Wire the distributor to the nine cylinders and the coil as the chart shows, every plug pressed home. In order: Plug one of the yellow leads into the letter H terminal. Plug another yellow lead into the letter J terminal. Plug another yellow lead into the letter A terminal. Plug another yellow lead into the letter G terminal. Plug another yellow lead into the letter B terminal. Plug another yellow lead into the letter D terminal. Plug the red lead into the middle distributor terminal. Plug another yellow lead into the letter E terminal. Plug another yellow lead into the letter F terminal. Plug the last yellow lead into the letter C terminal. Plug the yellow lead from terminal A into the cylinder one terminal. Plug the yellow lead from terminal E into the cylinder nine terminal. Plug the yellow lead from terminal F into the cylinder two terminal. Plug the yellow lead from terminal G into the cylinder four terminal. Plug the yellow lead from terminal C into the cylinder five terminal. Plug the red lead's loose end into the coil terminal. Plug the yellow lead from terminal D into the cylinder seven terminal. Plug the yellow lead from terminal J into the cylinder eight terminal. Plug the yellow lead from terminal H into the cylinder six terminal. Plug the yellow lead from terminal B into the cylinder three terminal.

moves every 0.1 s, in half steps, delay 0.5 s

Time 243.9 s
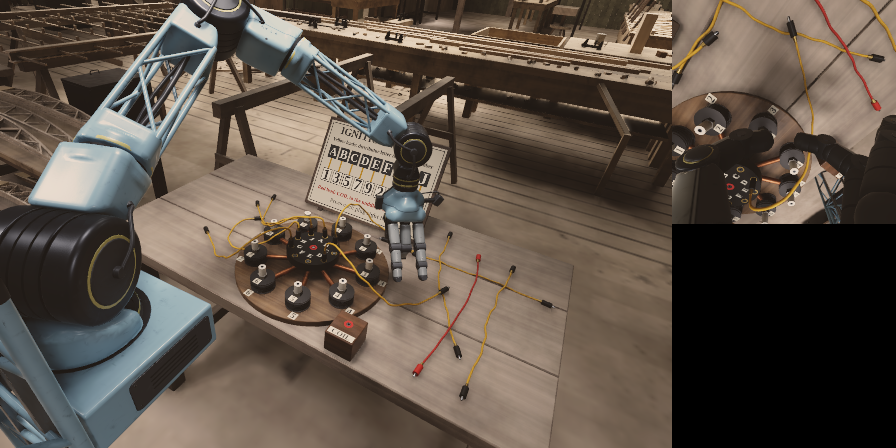C534 R549654447501600494516494402024t500475658i530623658m500522660r470625657e444528454

R537532492501480499500
R523524495500486497500
R511514497
R503512497
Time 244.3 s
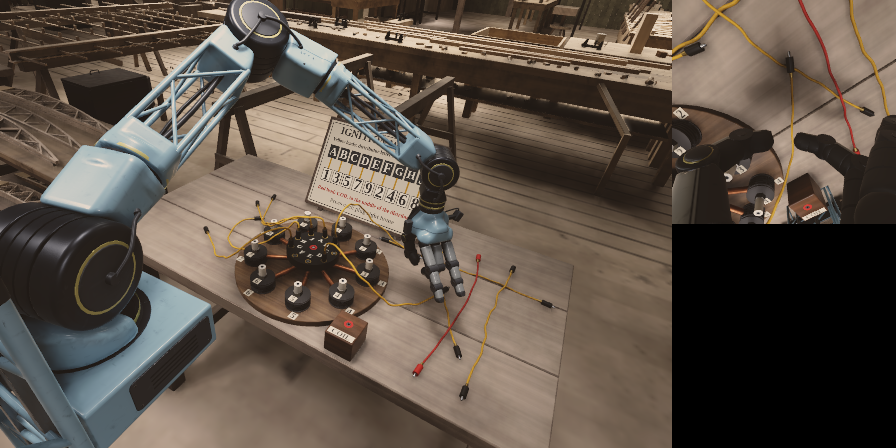C534 R565665443502600493539493408024t500475658i530623658m500522660r470625657e462536453

R500514500500500500500
R500514500
R500508500
R499504499
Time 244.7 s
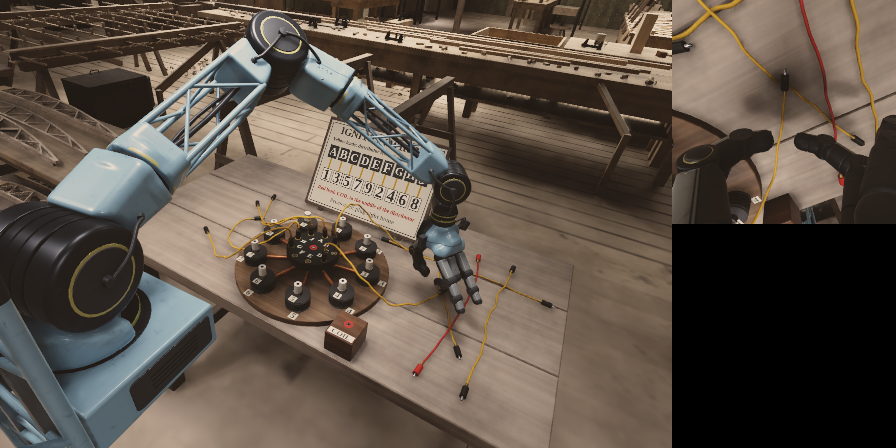C534 R572672442503600494552493415024t500475658i530623658m500522660r470625657e471541451

hold
hold
hold
R501516499
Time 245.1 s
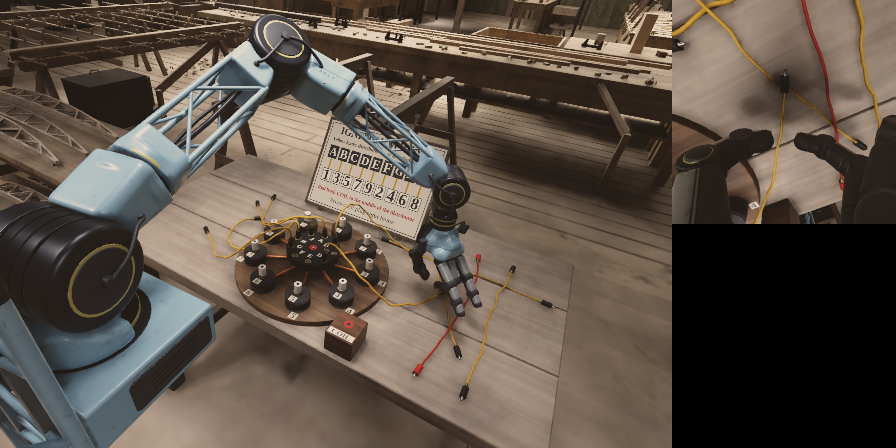C534 R573675441503600494552493415024t500475658i530623658m500522660r470625657e472543451

R503532500
R504544499
R504546499
R501546499e513532504
R500540500e507526504
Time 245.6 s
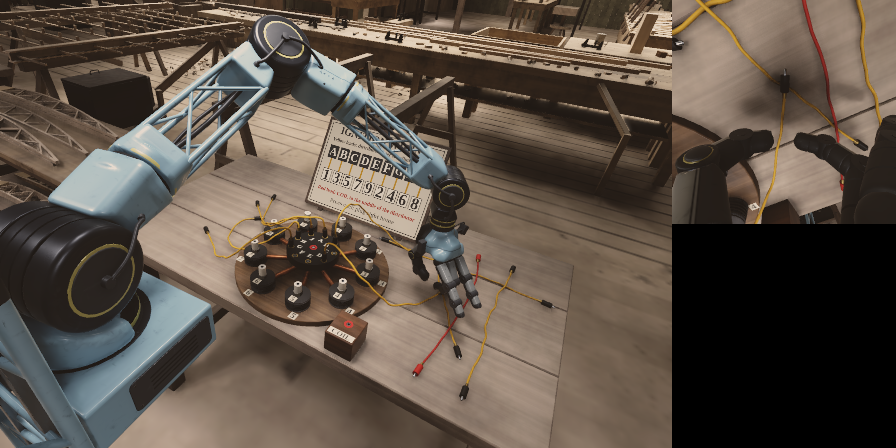C534 R573675441504600494552493415024t500475658i530623658m500522660r470625657e472543451

R500530500e506520503
R499520499e504514501
R500510500
hold
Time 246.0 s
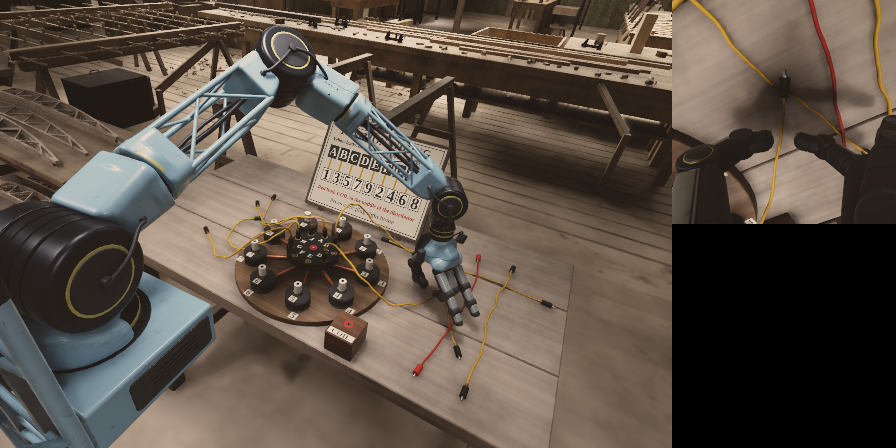C534 R573683441503600493552493415024t500475658i530623658m500522660r470625657e475548452

hold
Rt500503501m500496500
Rt500504501m500495500
Rm500495500
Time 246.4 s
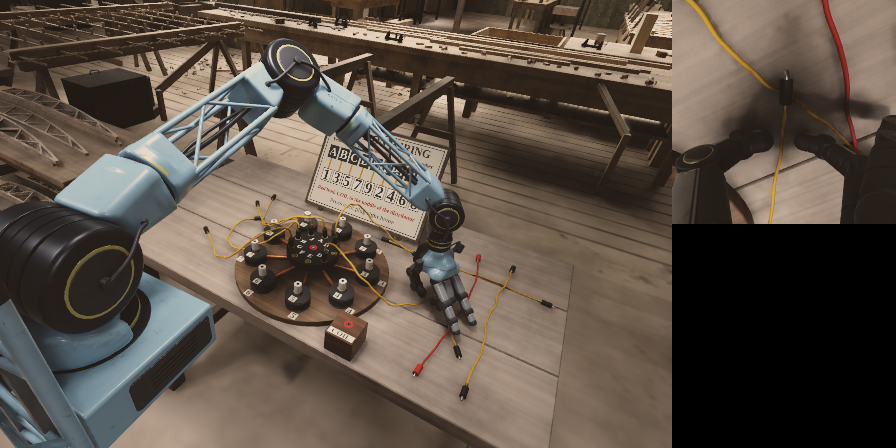C534 R573690441503600494552493415024t500475658i530623658m500522660r470625657e476553452

Rt500504501m500495500
Rm500495500
Rt500503500m500495500
Rt500503500m500495500
Rt500504500m500495500
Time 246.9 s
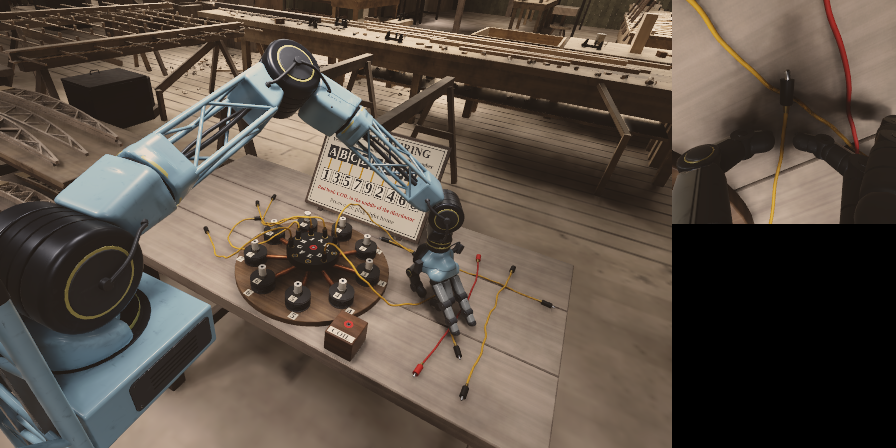C534 R573690441503600494552493415021t500477657i530623658m500521660r470625657e477553452

Rm500495500
Rt500504501m500495500
Rt500504501m500495500
Rt500504501m500495500
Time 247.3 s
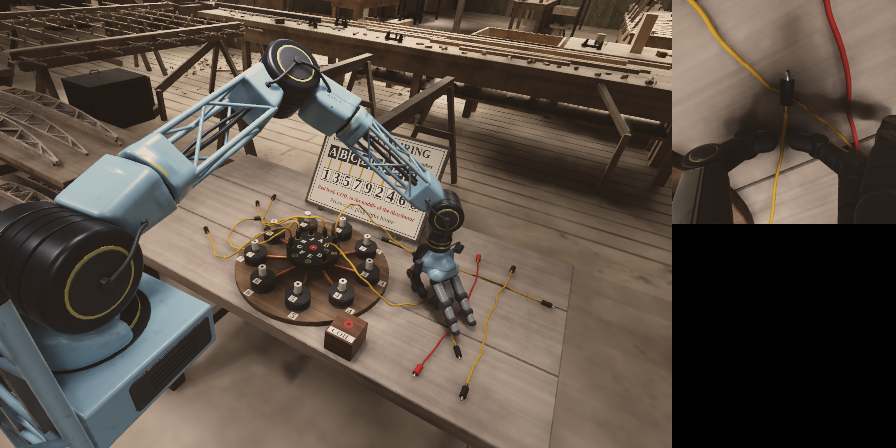C534 R573690441503600494552493415011t500481658i530623658m500515660r470625657e477553452

Rt500504500m500495499
Rt500500499m500498498
Rt500507496i500499500m500487492r500497503
Rt500513491i500496503m500478484r500493506
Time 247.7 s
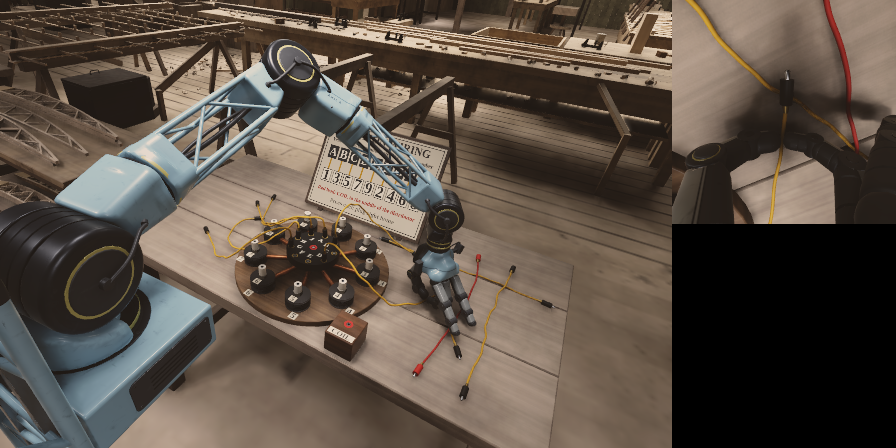C534 R573690441503600494552493415001t500485658i530623658m500509660r470625657e477553452

Rt500518488i500493506m500472478r500493506
Ri500493505m500472479r500492506
Ri500494504r500492506
Ri500495504r500492506
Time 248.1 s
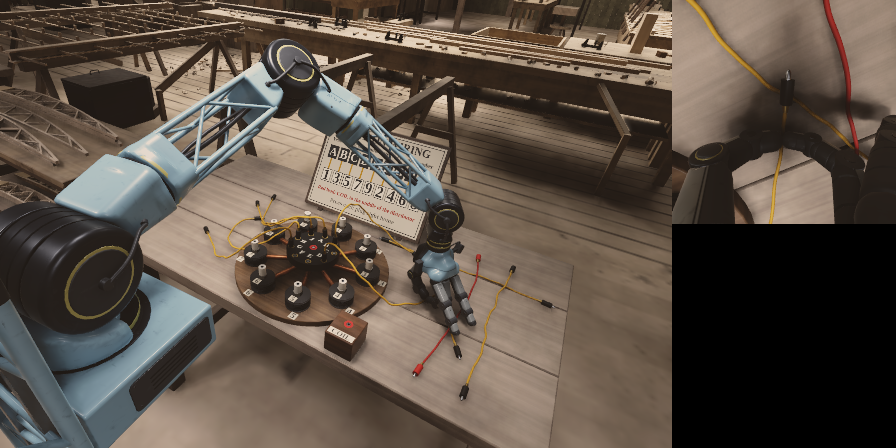C534 R573690441504600494552493415000t500486658i530623658m500508661r470625657e476553452

R500500500i500492505r500492505
R500496500i500492505r500492505
R499490501i500495503r500492505
R499480501t500518488i500495503r500492505
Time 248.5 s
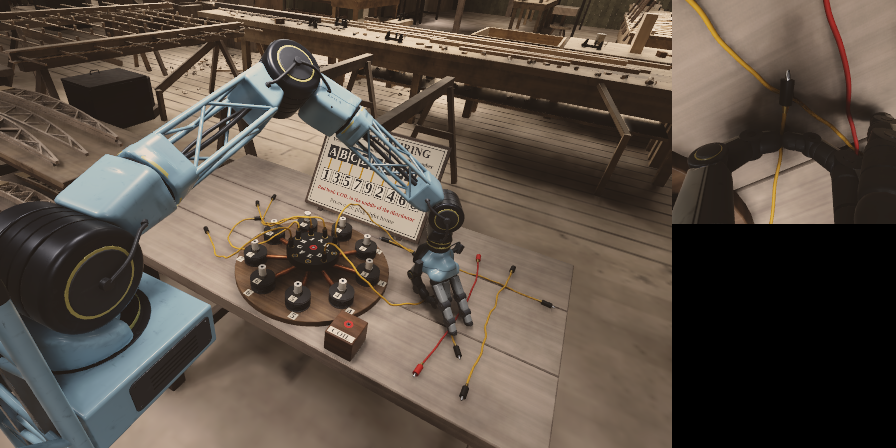C534 R573690441504600494552493415000t500486658i530613666m500507661r470617663e477553452

R499470501i500496502r500492505
R497464503r500492505
R493464510r500492504
R490466521500502500500i500497501r500493504
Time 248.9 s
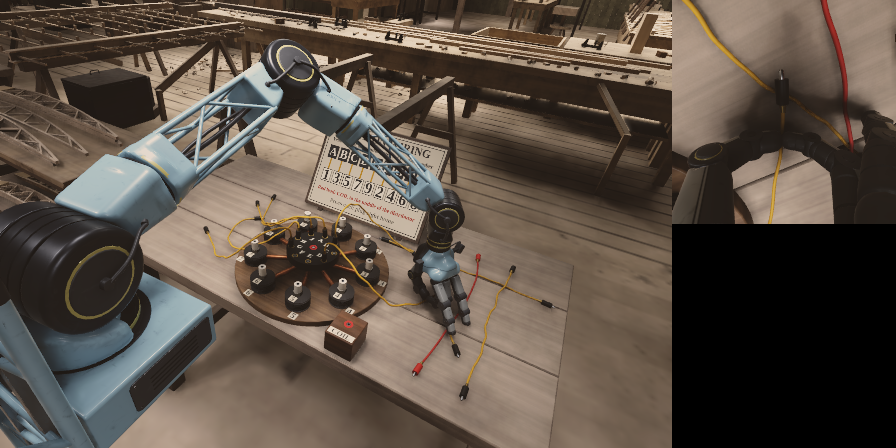C534 R573690441504600493552492415000t500486658i530605671m500506661r470611667e476553452

R484474532500504500500
R475486543i500497501r500496502e469502516
R472500549500502500500i500496501r500498501
R472510549500504500500r500499500
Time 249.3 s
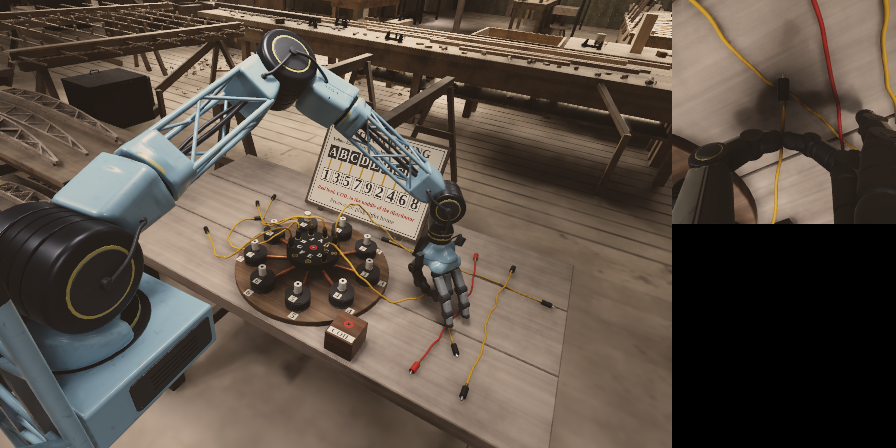C534 R573683442504600494552493415000t500486658i530601674m500507661r470602673e475549452

R478518541i500498501r500499500
R484524532500502500500
R488528522501502501500
R491528514
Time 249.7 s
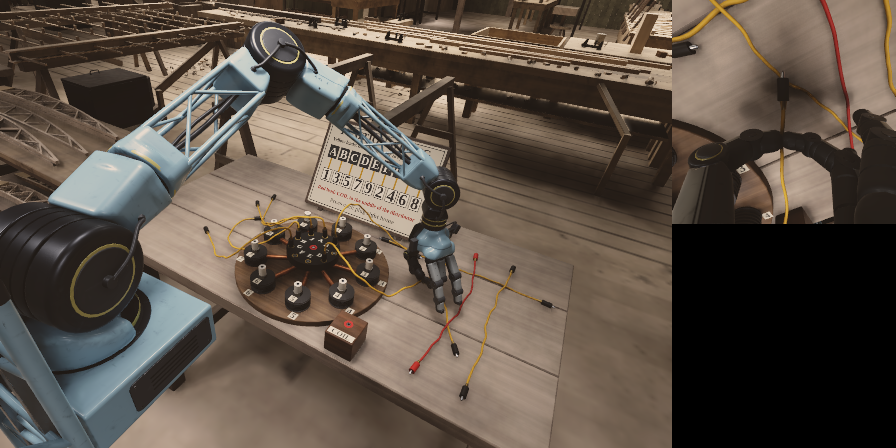C534 R570679448504600494550493414000t500486658i530598675m500507661r470596676e469546454

R496526507
R499524504
R499516501
R500508500
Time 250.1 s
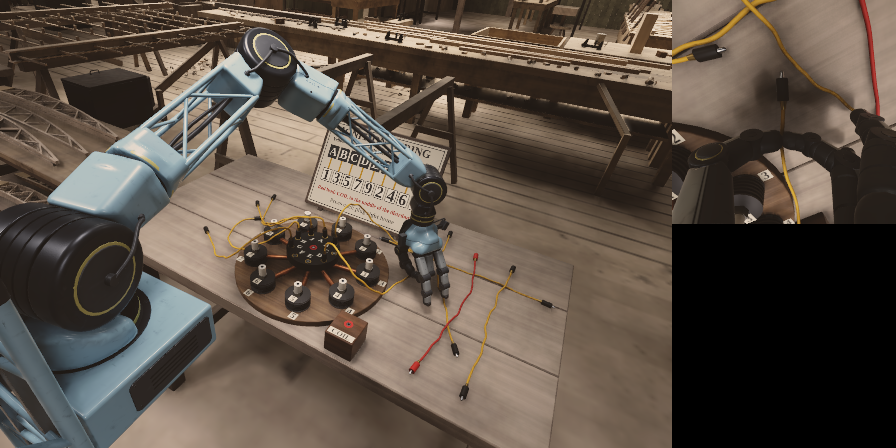C534 R565682457504600493548492413000t500486658i530595676m500507661r470594676e465550457

hold
hold
hold
Rt500516489i500502499m500475481r500502499
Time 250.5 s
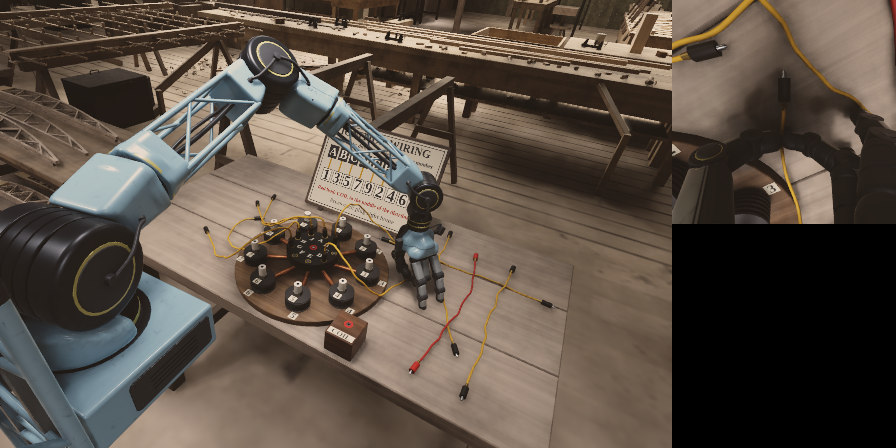C534 R564688459503600494548493412000t500487658i530595676m500507661r470595676e466553457

Rt500505495i500509496m500490491r500510495
Rt500494499i500517490m500509498r500518490
Rt500489500i500518489m500515499r500520488
Rt500488501i500517489m500517500r500519487
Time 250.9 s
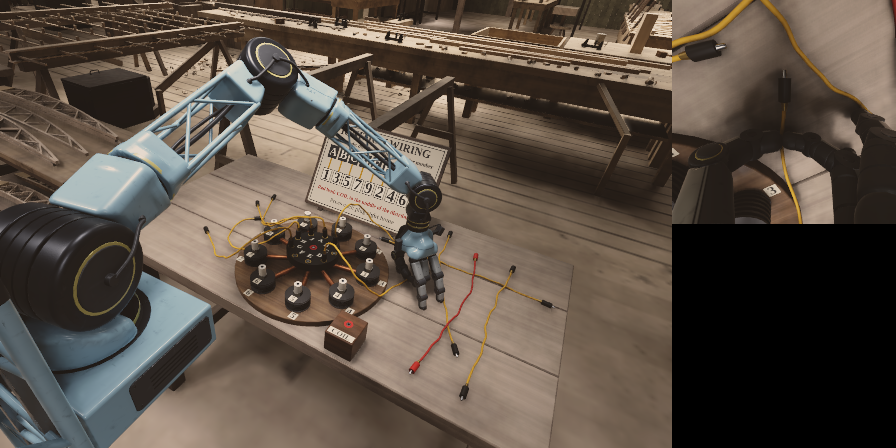C534 R564689459503600493548492412000t500487658i530596676m500507661r470595676e465554458

Rt500492501i500514489m500511501r500514489
Rt500497500i500510492m500504500
hold
R500494500r500503497e493504504
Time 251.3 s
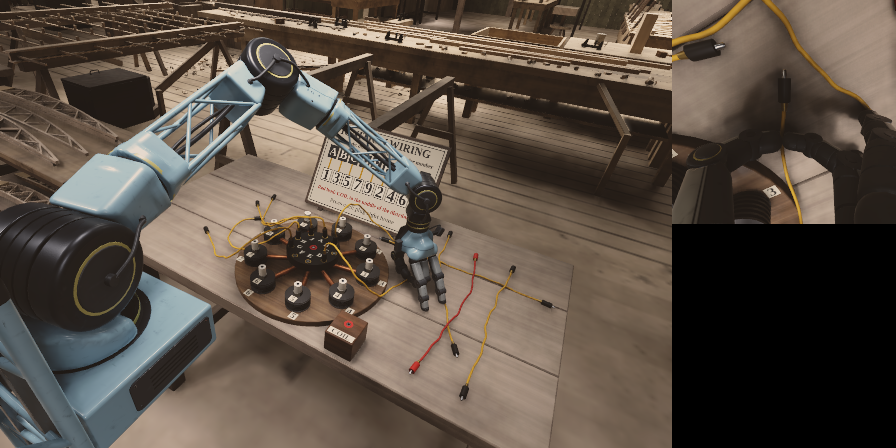C534 R564689459503600493548493412001t500485657i530607670m500509659r470608670e465554458

R500486500e490500504
R499472499e489484500
R499456499e490470496
R500448500
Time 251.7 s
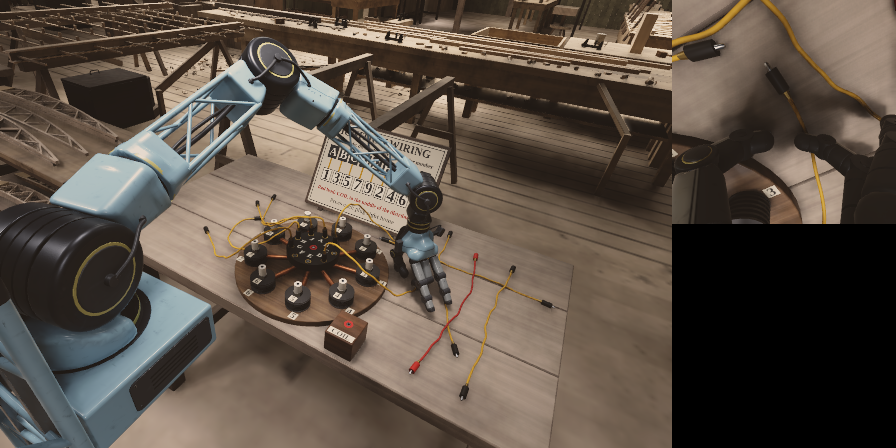C534 R564689459503600494548493412024t500476658i530623658m500523660r470622659e466554457

R500454500
R500458497
R500454494
R499454484499498499500
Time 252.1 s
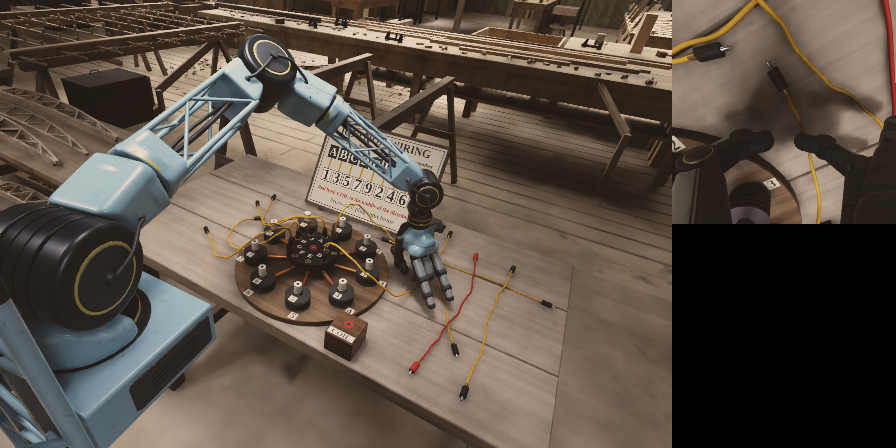C534 R564685459503600494548493412024t500476658i530625657m500523660r470622659e464553458

R498456474499496499500
R497460456499494501500e493464487
R497464436499490501500e497460483
R495476416500486500500e505458479
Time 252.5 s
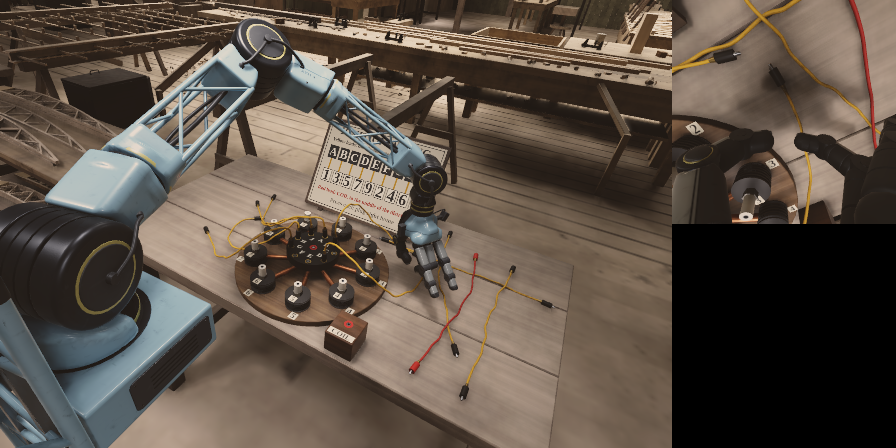C534 R564675459503600494548494412024t500476658i530625657m500523660r470622659e462546456

R492488402500484500500e513454473
R492498391497484500500
R491506387497484500500
R491512387499484499500
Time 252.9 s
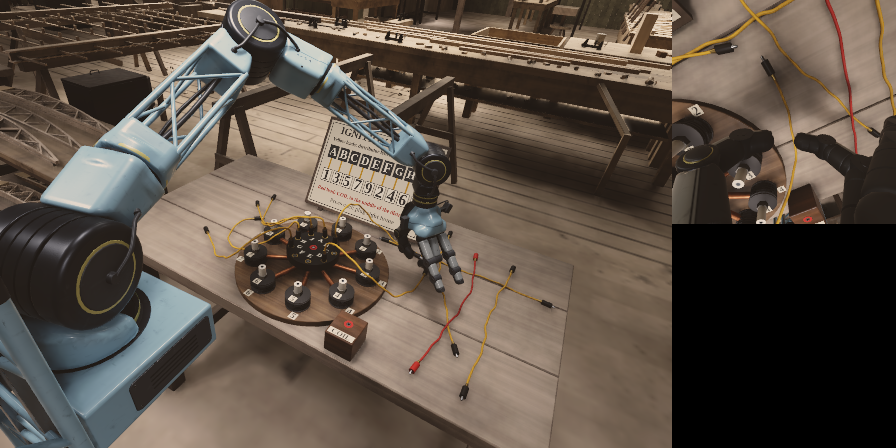C534 R563666451504600494551493414024t500476658i530625657m500523660r470622659e460538454

R491516389499484499500e539474463
R492520394497484500500e542482465
R492522402497486500500e543484464
R493522412497488500500e545486463
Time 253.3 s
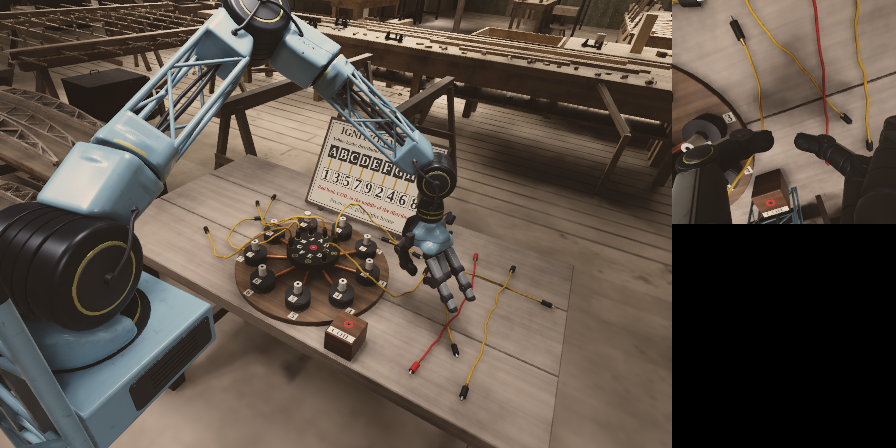C534 R561663433505600494560493420024t500476658i530625657m500523660r470622659e463528448

R494520422499488499500e542488465
R494518439500488500500
R495518455500492500500
R499514473500496500500
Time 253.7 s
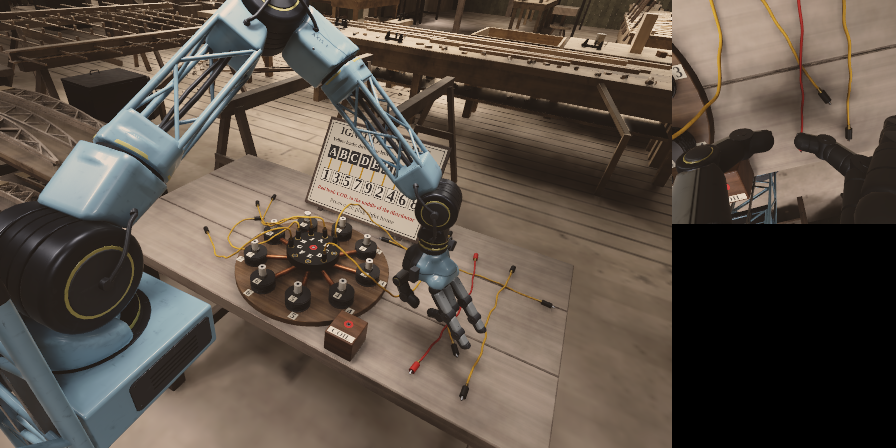C534 R559667407506600494570492429024t500476658i530625657m500523660r470622659e472521440

R499510487
R499510496
R500514500
R500512500
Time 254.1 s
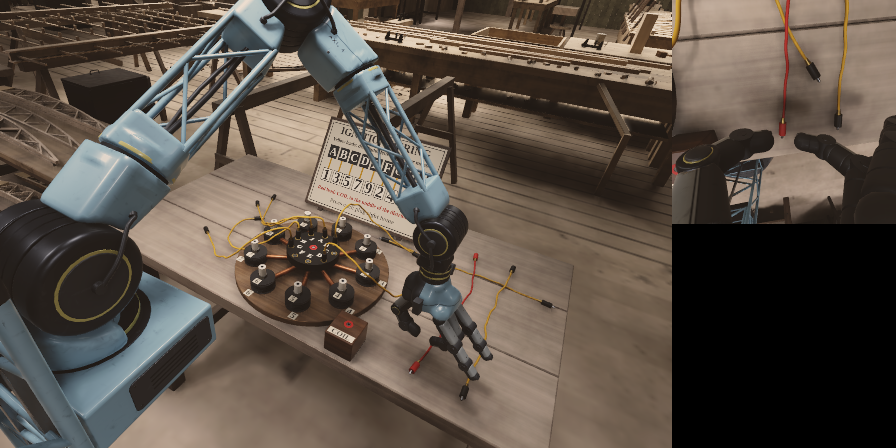C534 R558672392507600495576492436024t500476658i530625657m500523660r470622659e481518432

R500508500
hold
R500502500
hold
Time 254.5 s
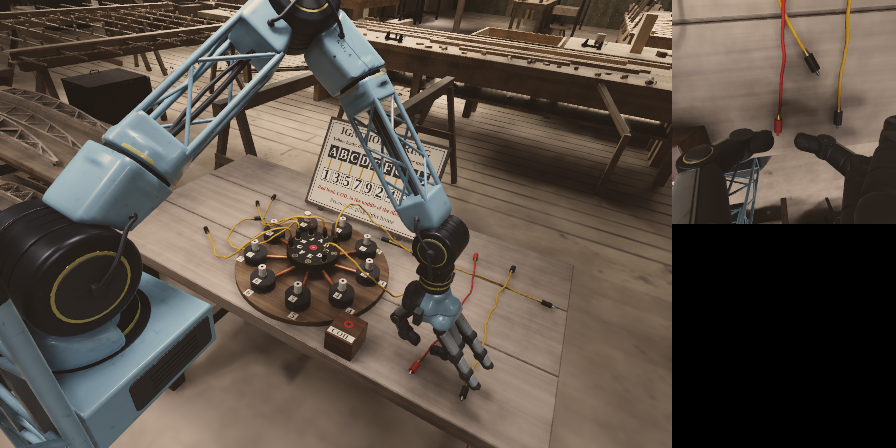C534 R558674389507600495577492437024t500476658i530625657m500523660r470622659e484518430

hold
hold
R497512500
R496526499497500500500
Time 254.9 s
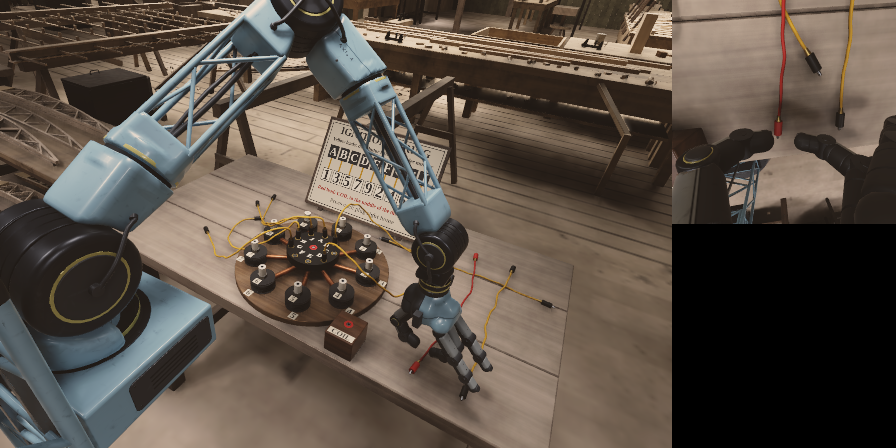C534 R558676389507600495577491437024t500476658i530625657m500523660r470622659e485520430

R492538497496502501500
R490542496e514534512
R493542496
R499538499500500500500
R500530500
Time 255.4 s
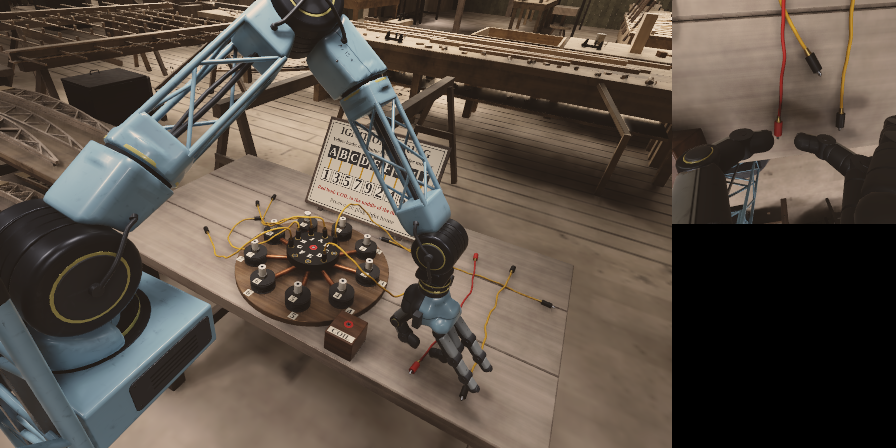C534 R557677389507600495577491437024t500476658i530625657m500523660r470622659e486520430

R500522500
R500512500
hold
hold
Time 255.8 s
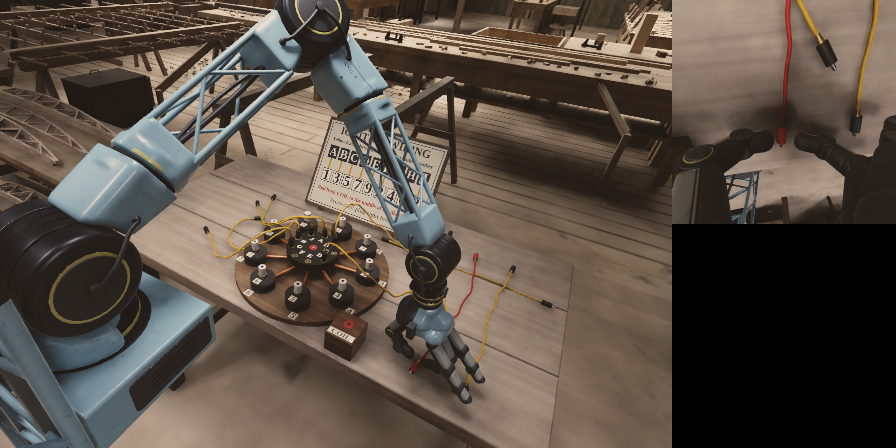C534 R556685388506600493576491436024t500476658i530625657m500523660r470622659e489527432

Rt500499502
Rt500500502m500499500r500502498
Rt500503501m500495500
hold
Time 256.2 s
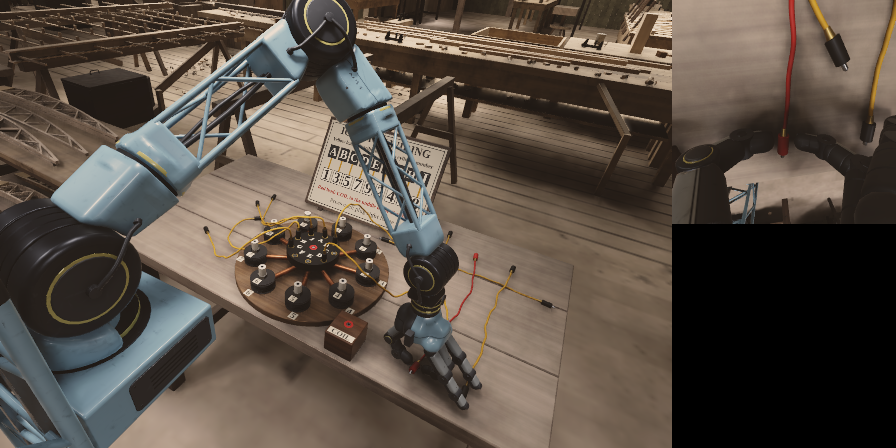C534 R556690388506600493576491436023t500476657i530625657m500523660r470622659e491529432

Rt500503501m500495500r500503497
Rt500503501m500495500
Rm500495500
Rt500502501m500495500
Rt500503501m500495500
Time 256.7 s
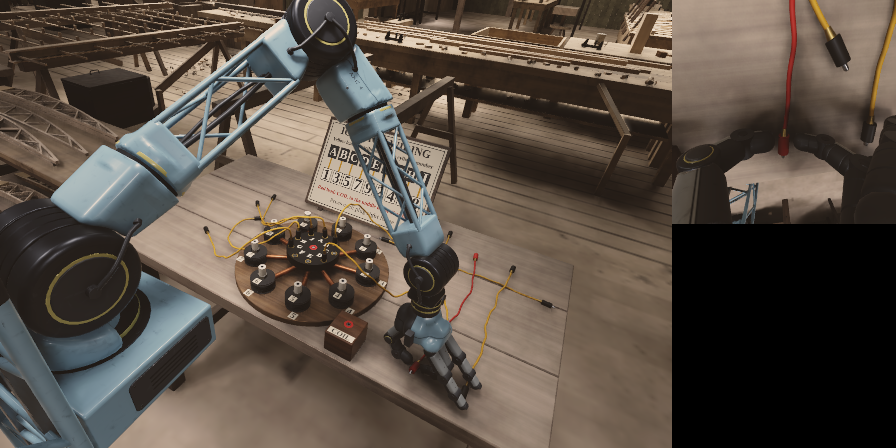C534 R556690389506600493576491436020t500477657i530625657m500520660r470621660e492529431

Rt500501500i500499501m500496498r500503497
Rt500507496i500496503m500486491r500500499
Rt500513492i500493506m500478484r500497503
Rt500515492i500493506m500476484r500494505
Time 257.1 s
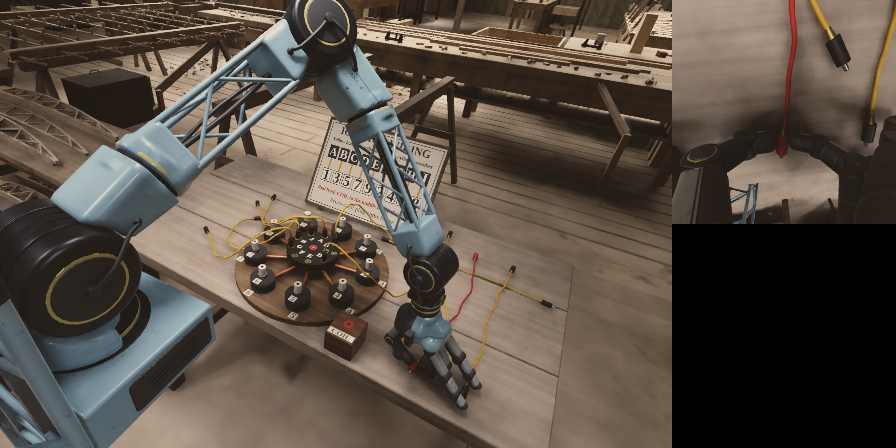C534 R556690389506600493576491436011t500480657i530625657m500515660r470621660e492529431

Rt500516492i500492506m500476485r500494505
R500500500i500492506r500493505
R500498500i500492506r500494504
R499494499i500492505r500496503
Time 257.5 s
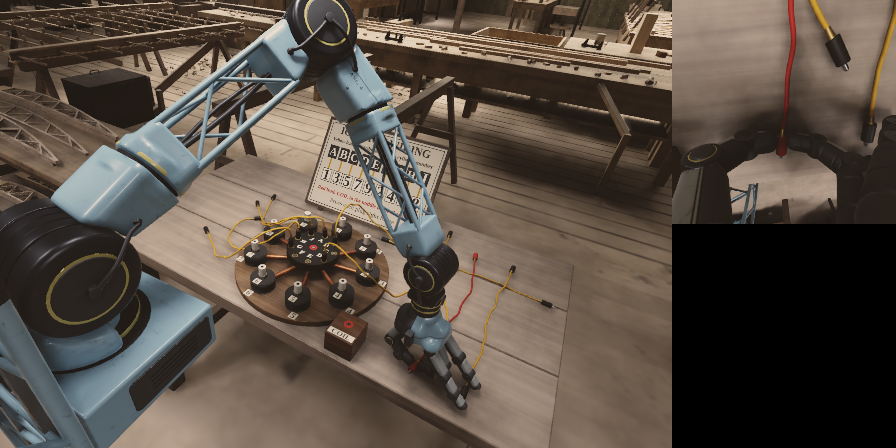C534 R556690388506600493576491436008t500481656i530622659m500512659r470619662e492529431

R499488499i500492505m500475484r500495503
R501474501i500492505
R504462504i500492505r500498501
R506450506i500493504r500497501
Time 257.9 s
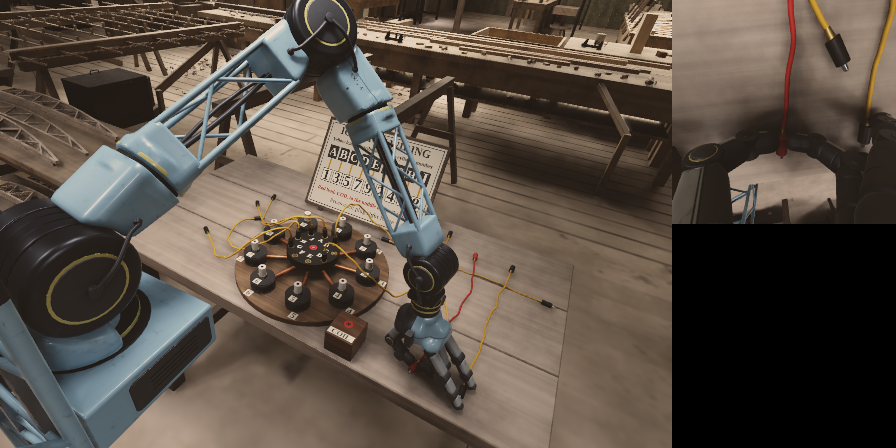C534 R556690388506600493576491436006t500483656i530614666m500512659r470611668e491529432

R508444509i500496502r500497502e467476509
R517434517r500496502
R524426524i500498501r500495502
R533416532501500499500i500498501r500498501
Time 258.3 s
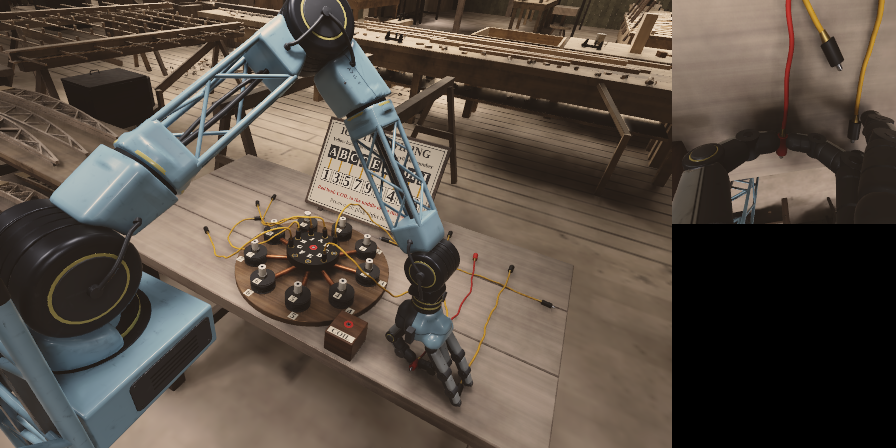C534 R556686389506600493576491436006t500483656i530605672m500512659r470605672e490527431

R539408540504498499500r500497501e463466499
R543402545507494496500r500496502e465460492
R542400546509494495500i500499500r500497501
R537398545511492492500m500476484r500497501
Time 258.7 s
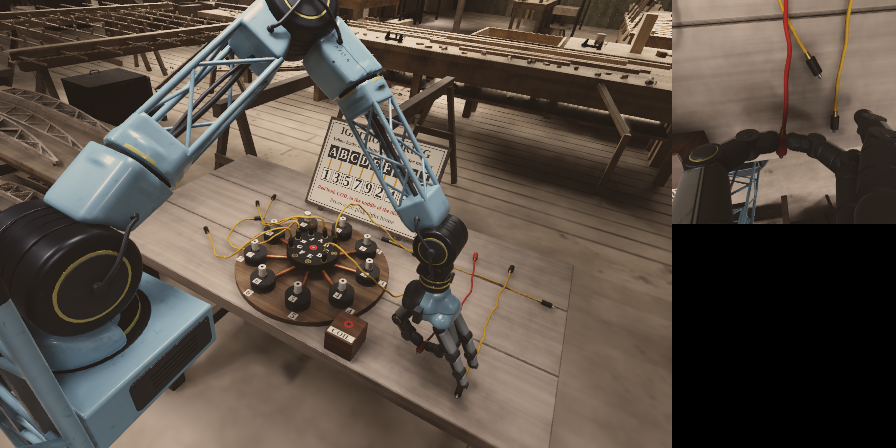C534 R558676391506600493576491436006t500483656i530599675m500512659r470603673e483521432

R530400546516490490500
R525398546519490488500i500498501r500498501e467434454
R522398546521490488500e467436451
R520400547521488488500
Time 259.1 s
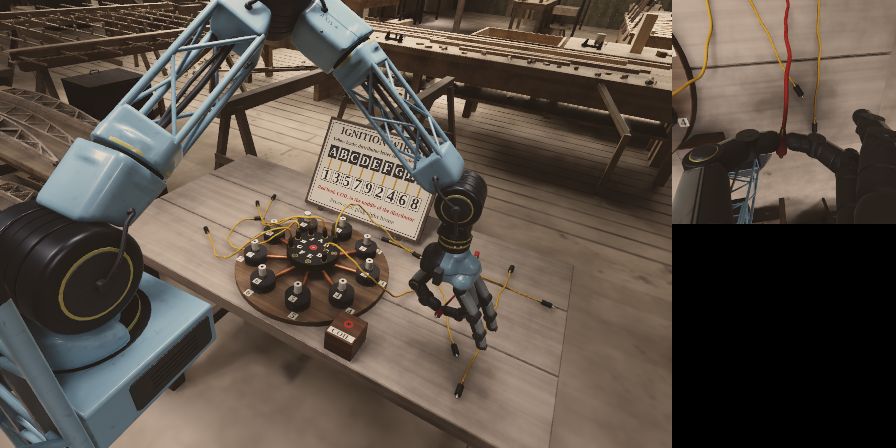C534 R567653400509600497578491438006t500483656i530598675m500512659r470598675e475513432

R522400546523486486500
R520400544526486486500
R518402544529486486500e482448432
R518404541529486486500
